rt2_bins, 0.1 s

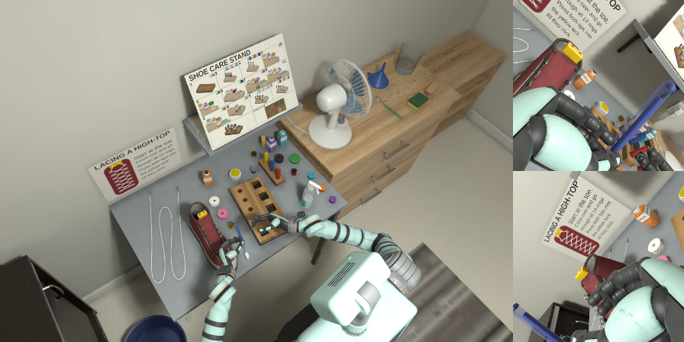R 491 -44 225, 16 98 14, 92 -9 -38, 28, tips 13 19 105, 18 60 105, 3 60 105. L 491 37 213, 15 -99 -2, -93 -14 32, 5, tips 13 -28 104, 18 -46 105, 3 -45 105. Base. Camera 42 364 1505, 42 -36 -83, -62 -78 3

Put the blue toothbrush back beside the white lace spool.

0 128 133 130 135 127 124 167 128 128 128 128 128 128 128 128 128 129 129 129 121 132 127 255 128 128 128 128 128 128 128 128 128 128 128 128
